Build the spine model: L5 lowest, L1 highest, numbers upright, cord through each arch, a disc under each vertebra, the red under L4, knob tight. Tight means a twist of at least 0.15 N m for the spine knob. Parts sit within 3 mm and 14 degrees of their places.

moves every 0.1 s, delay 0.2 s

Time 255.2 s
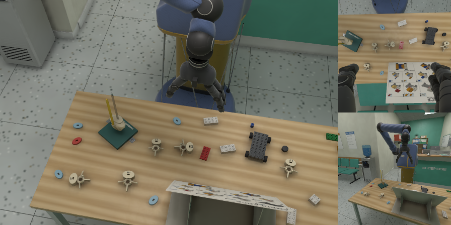C556 R518741431500600499596500474152t500408677i515590678m485590678e435635503

R501499501
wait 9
B500504503
B502515509
B503529517
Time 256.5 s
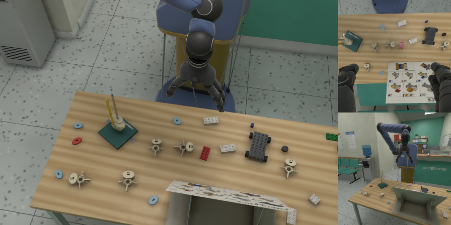C556 R518741431500600499596500474152t500408677i515590678m485590678e435635503

B504542525
B504551532
B504558536
B505560537
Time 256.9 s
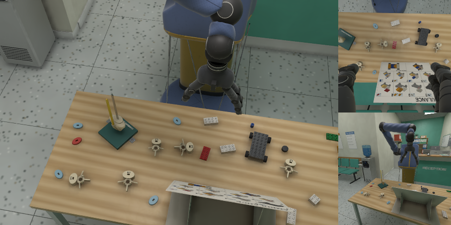C556 R537741427501600499598499478152t500408677i515590678m485590678e451635493

B505557535
B504551532
B503541525
B503528517
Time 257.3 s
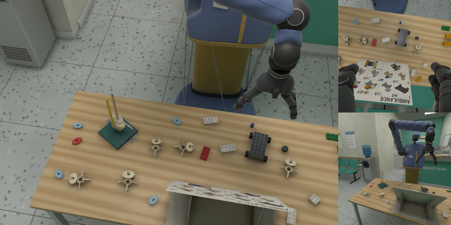C556 R580741420500600499599500489152t500408677i515590678m485590678e486635478

B502513508
hold
hold
hold
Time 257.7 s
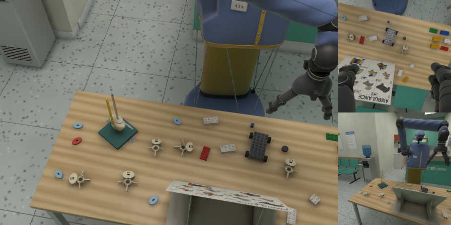C556 R602741418500600499600500494152t500408677i515590678m485590678e504635471

hold
hold
R503499501
hold
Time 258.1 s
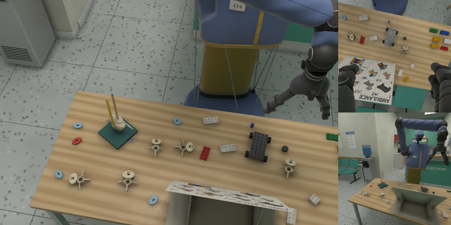C556 R600741419501600499600499494152t500408677i515590678m485590678e504635471

hold
R501498501
R502495501e502498498
R502490501e501493498
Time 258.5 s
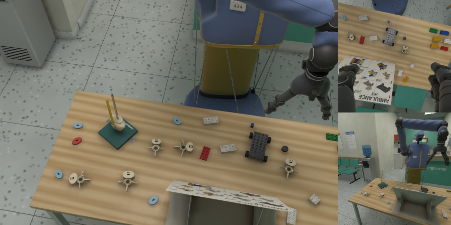C556 R600741418500600499600500494152t500408677i515590678m485590678e504635471

R502485501e501487498
R501481502e500483498
R501477502e500480498
R501473501e501478499
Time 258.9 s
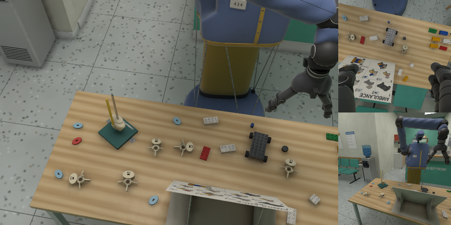C556 R601737418500600499600500494152t500408677i515590678m485590678e505632471

R501471501e501477500
R501475501e501479499
R501476501e501480499
R502478501e501481498
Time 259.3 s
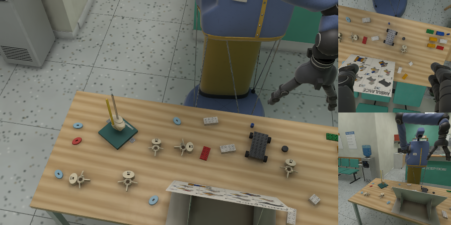C556 R600726418500600499600500494152t500408677i515590678m485590678e504621472

R502478501e501481498
R501478502e501481498
R501478502e500481498
R501478501e501480498
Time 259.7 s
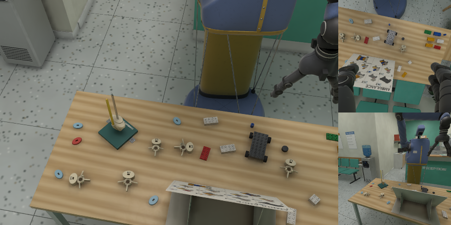C556 R601717418500600499600500494152t500408677i515590678m485590678e505612472

R501477501e501480498
R502478501e501481498
R502478502e501481498
R501478502e501480498
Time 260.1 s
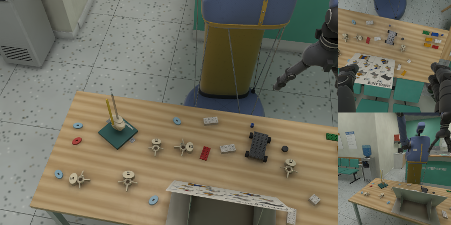C556 R600709418500600499600500494152t500408677i515590678m485590678e504603472

R501478501e500480498
R501477501e501480498
R501477501e501480498
R502477501e501480498
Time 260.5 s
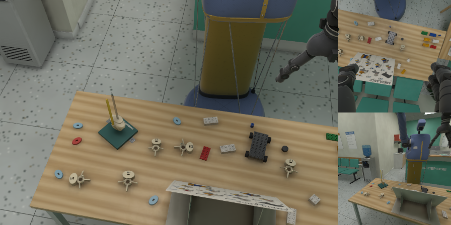C556 R600698418500600499600500494152t500408677i515590678m485590678e504594472

R502477501e501480498
R502477502e501480498
R501478502e500481498
R501482502e500483497
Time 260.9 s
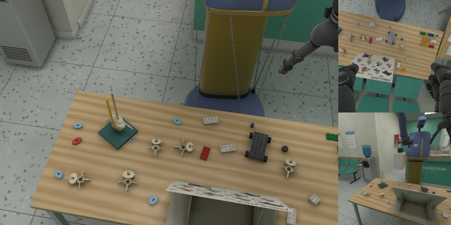C556 R600690418500600499600500494152t500408677i515590678m485590678e505584472

R501487501e501486496
R502492501e501492497
R502496501
hold
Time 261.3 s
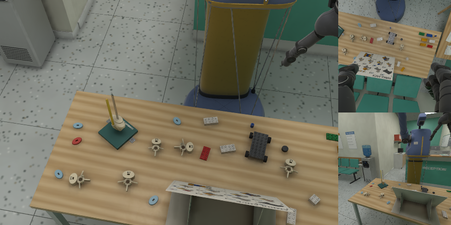C556 R600682418500600499600500494152t500408677i515590678m485590678e504576471

hold
hold
hold
R499502503500501500500t500506500i500494500m500494500
R495507505500502501500t500512500i500488500m500488500
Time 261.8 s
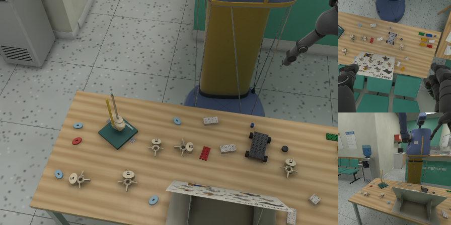C556 R600681418500600499600500494152t500408677i515590678m485590678e504575471

R490515509499503501500t500511500i500489500m500489500
R485523513499505501500t500510499i500490499m500490499
R478532516499508501500t500507500i500489500m500489500
R473540519499509502500t500506500i500489500m500489500e474519491
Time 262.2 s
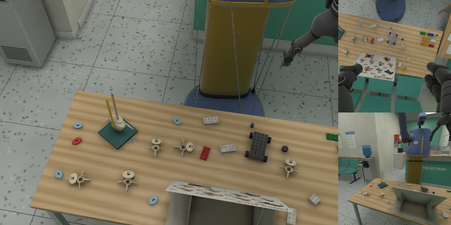C556 R598685420500600499600500491138t500419677i515579679m485579679e502577470

R469545522499510502500t500506500i500488500m500488500e474521492
R468547524499511502500t500507500i500489500m500489500e473524491
R467548524499511502500t500507500i500489500m500489500e472526491
R468547523498510502500t500508500i500488500m500488500e474526491
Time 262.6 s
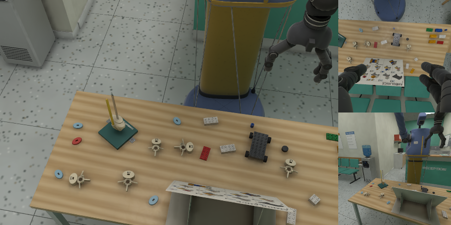C556 R586701427497600497598502478117t500427677i515567678m485567678e491584467

R468547523498510502500t500508500i500488500m500488500e476527492
R468548523499511502500t500509499i500488497m500488497e477528492
R467548523499511502500t500509500i500488491m500488491e478529492
R467548523498510502500t500509500i500488486m500488486e478530492
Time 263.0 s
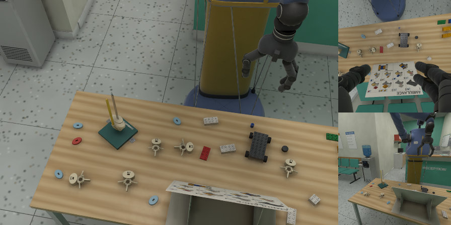C556 R571723436494600495593504463094t500436677i515553678m485553678e480595463

R467548524498510502500t500509500i500495492m500495492e479531493
R468548523498510502500t500511495i500496493m500496493
R468548523498510502500t500512490i500497495m500497495
R468549523497510502500t500512485e481537493
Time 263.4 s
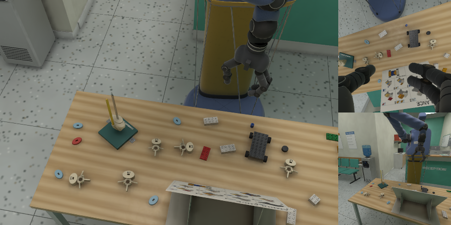C556 R557744446491599494586505449068t500447677i515538666m485538666e471607460

R468549523497510502500t500509492i500499499m500499499e483536494
R468548523498509502500t500507501i500495498m500495498e481538496
R468548522498509501500t500499501i500500499m500500499e479540499
R469548522497509501500t500500495i500501500m500501500
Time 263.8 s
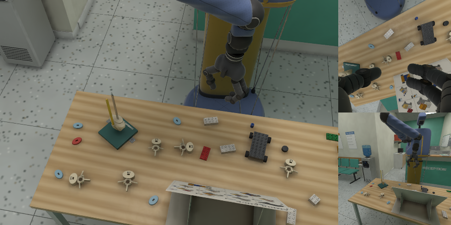C556 R542766455488599493577505436050t500462663i515535662m485535662e464622457

R468548523497509502500t500499494i500503500m500503500
R468548523497509502500t500499497e478545503
R468548522497509501500t500500499e476543507
R469548522497508501500t500500499e476543509
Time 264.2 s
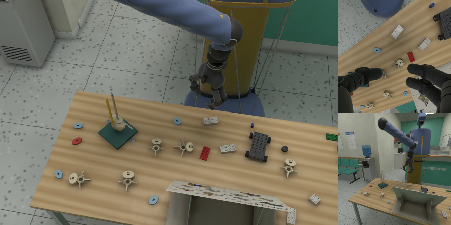C556 R528788464485598491567504426048t500464661i515534661m485534661e456640456

R469549522498507501500e475546511
R471550521498507501500e475545514
R474551519497506501500e477545514
R478549516497505500500
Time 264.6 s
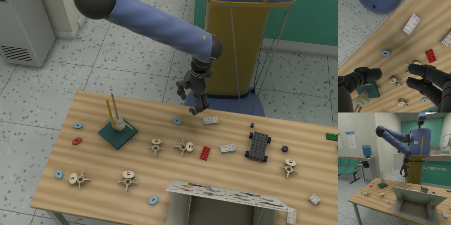C556 R514809473482598490558502418049t500464660i515535661m485535661e447659459

R485542511498504500500e472545523
R491535507e473548528
R497523504e478537524
R500514502e484524518
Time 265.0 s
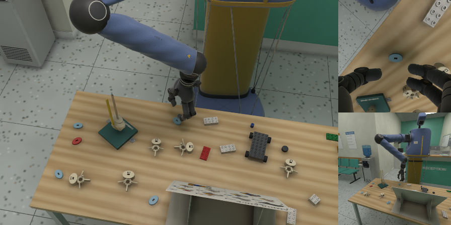C556 R504831479481598489551500414049t500464659i515535661m485535661e438678465

R501505501e491511511
hold
hold
hold
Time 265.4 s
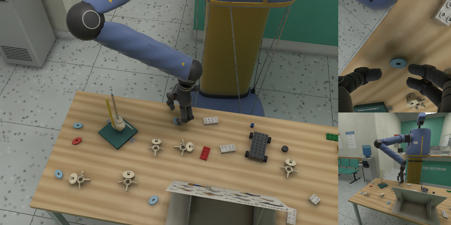C556 R502839480480597489550500414049t500463659i515535661m485535661e433690472

hold
hold
R502498501
R503497501
hold
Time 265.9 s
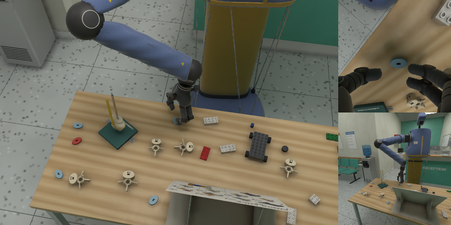C556 R502838480481597489550500414049t500464659i515535661m485535661e432690472

hold
hold
R502503498500499500500e497507506
R502508496500498500500e493513510
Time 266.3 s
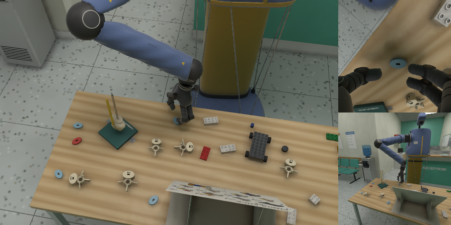C556 R503838480481597489550500414049t500464659i515535661m485535661e433690472

R501512496500498500500e489519515
R501514497499498500500e489524518
R501514498e489522517
R501513499e491519515
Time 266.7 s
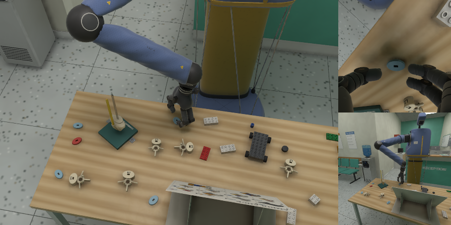C556 R503842478481597489553500415049t500464659i515535661m485535661e431695475

R501509500e493516514
R501506501t500504499i500496499m500496499e493513513
R501503501t500512499i500488499m500488499e494507509
R501502502500500500500e496503505
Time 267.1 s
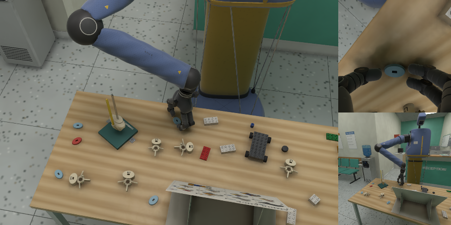C556 R503848477481597488553500415049t500464659i515535661m485535661e428703480

R501500501t500506500i500495500m500495500
Rt500499500i500500501
Rt500501498i500499499m500498498
Rt500502498i500498499
R500499501
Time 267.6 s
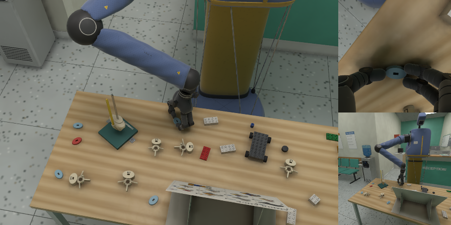C556 R503848477481597488553500415034t500471659i515527660m485527661e428705481

R500494501
R500488501
R498479500
R494470500500499500500
R485461499e480470512
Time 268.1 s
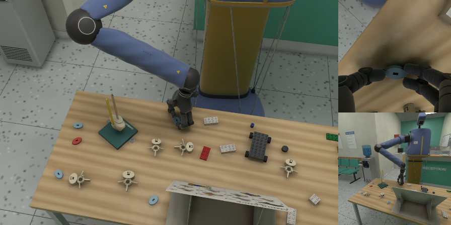C556 R502846478481597488553500415033t500471658i515527660m485527660e427704482

R476455497500498500500
R469452495500497501500
R464451496501497501500
R462451495501497500500e462460546
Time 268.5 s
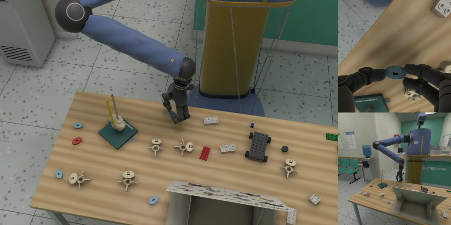C556 R496831477482597487555499416033t500471658i515527660m485527660e418692487

R462452494500496500500
R462452494500496501500
R462451494500496501500
R463452494500496501500e473476557
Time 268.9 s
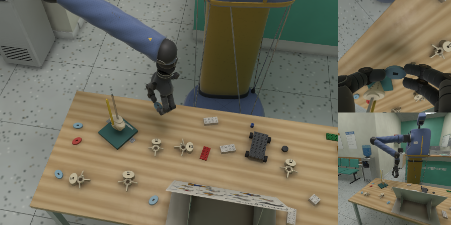C556 R480811474483598486559499420033t500471658i515527660m485527660e402676506

R462452495500496501500e476479558
R462452495500495501500e480483558
R461453495500495501500
R461457493500495501500
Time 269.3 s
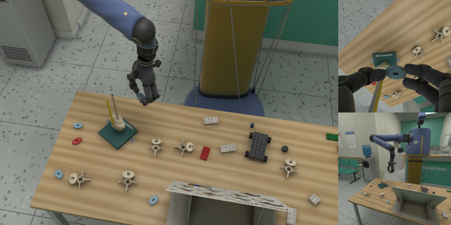C556 R463790472483597485564499424033t500471658i515527660m485527660e390665530

R462464492501495501500
R466476492501495501500
R472486492500496501500
R482496494500497501500
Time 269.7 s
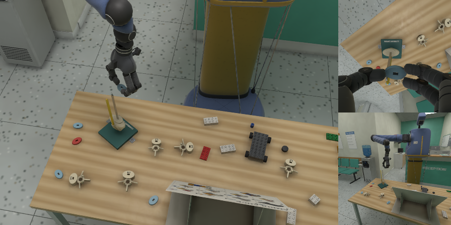C556 R446773469484597484570500429033t500471658i515527660m485527660e384662552

R490500497
R497501499
hold
hold
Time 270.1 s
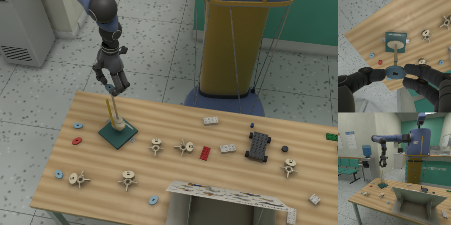C556 R437770467485598484574500432033t500471658i515527660m485527660e383663559

hold
R502500501500500500500
R502502501501500499500
R502503501502500498500
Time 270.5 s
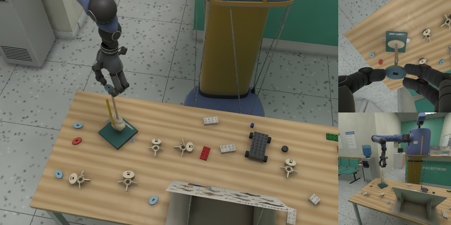C556 R437770466484597484573500432033t500471658i515527660m485527660e383663559

R503504501503500498500
R503504501503500499500
R502504501503500499500
R502503501502500499500t500502500i500497499m500497500
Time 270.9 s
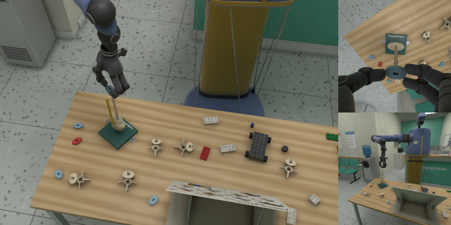C556 R437772466487598486574501432033t500471658i515527660m485527660e383663558

R502503501501500499500
R502504502501500499500
R501504502
R501504501
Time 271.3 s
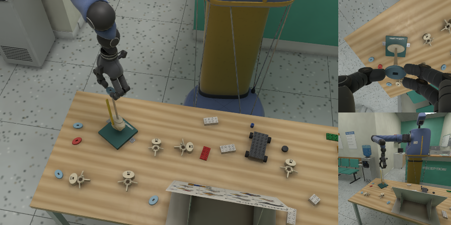C556 R438775466488599490574502432033t500471659i515527660m485526660e384663556

R502504501
R502504501
R501504501
R501503500
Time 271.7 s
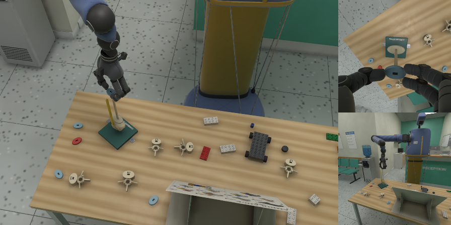C556 R438777467489599491574502432033t500471659i515526660m485526660e384664555

R501503501
R501504501
R501504501
R501503501
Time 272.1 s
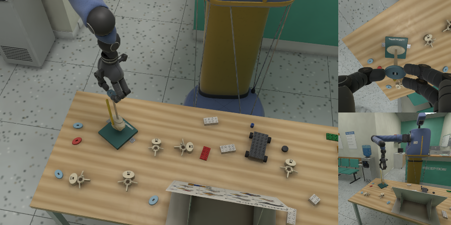C556 R438780467489599490574502432033t500471659i515526660m485526660e384664555

Rt500502499i500499499m500499499
hold
hold
R502502501i500499500
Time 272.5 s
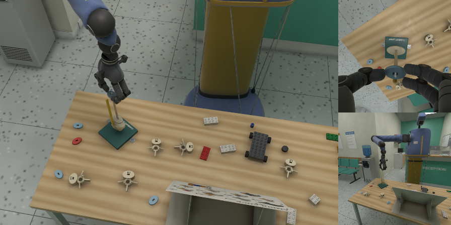C556 R438781467489599490574502432033t500471659i515526660m485526660e384665554

R502506501499500501500
R502513501497500502500e500500499
R501518502496500504500
R502523502495500504500
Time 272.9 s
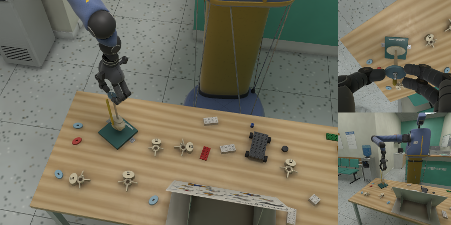C556 R438783467488599490574502432033t500471659i515527659m485527660e384665554

R502528502494500504500i500498500
R501531502495500504500t500503499
R501533502496500504500i500497499m500498500
R502534501
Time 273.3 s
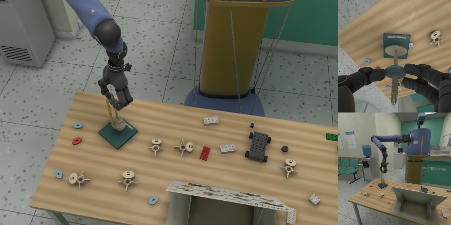C556 R438795467482597483573502432033t500471659i515527660m485526660e384666551

R502534501e502508490
R501532501e501508492
R501529502e502509493
R501525502e501512497
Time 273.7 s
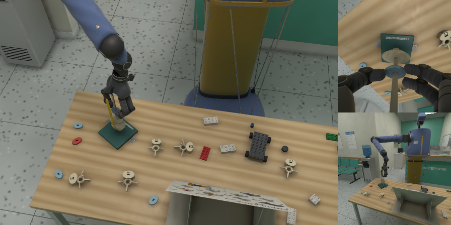C556 R438810467479596481573503432033t500471659i515527660m485526660e386670545

R501521501e500513500
R501514502e500510502
R501508501i500498499
R501503501t500501500i500499500m500499500
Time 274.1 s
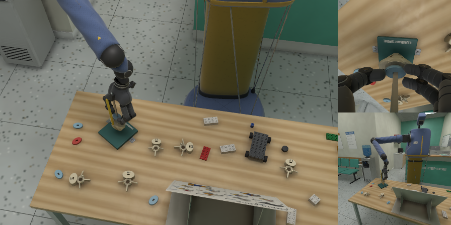C556 R438821467479596481573502432033t500471659i515527660m485527661e387675541

R501501501t500499500i500501500m500501500
Rt500498500i500502500m500502500
Rt500496500i500504500m500504500
Rt500495500i500505500m500505500
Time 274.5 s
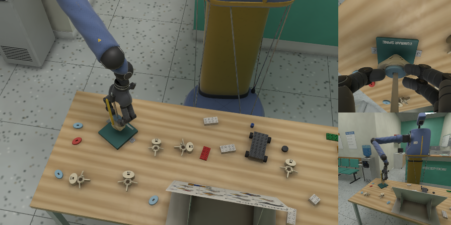C556 R438823467479596481573502432034t500471659i515527660m485527661e387677541

Rt500494500i500506501m500507500
Ri500505501
hold
Rm500501500
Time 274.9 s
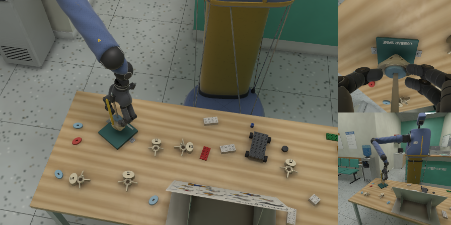C556 R438823467479596481573502432045t500465659i515533660m485533661e387677541

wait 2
R502494502
R505490504
R510487506
R515487509
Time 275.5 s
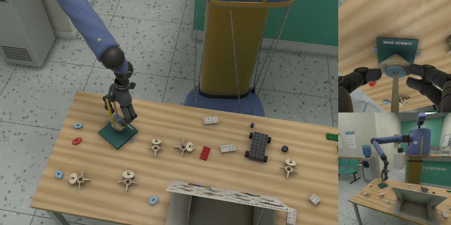C556 R438822467479596480573502432049t500463659i515535661m485535661e387676542

R523494508
R529501505t500499501i500502502m500502502
R531504495e510505467
R531502484500499500500t500499502m500501502
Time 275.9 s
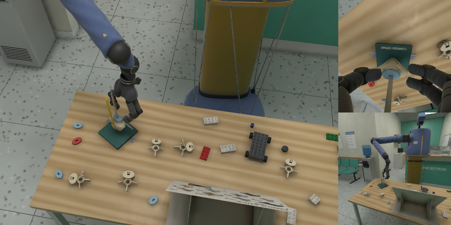C556 R446819470480596480573502432049t500463659i515535661m485535661e387676541

R529498469500498500500t500500501i500500501
R526496459500496500500
R518497453500493500500t500500501e515500465
R509501452499490500500e513499474
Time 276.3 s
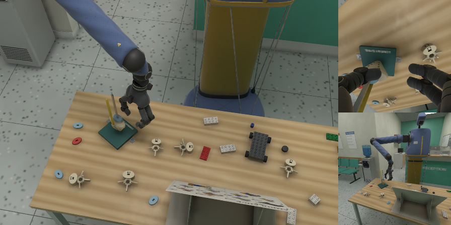C556 R456820463480596480574502433052t500462661i515537662m485537663e393678525

R499507449499484499500e506500487
R491512448498479498500e502503497
R484514447497476499500e500504500
R481514447496475500500e501504498
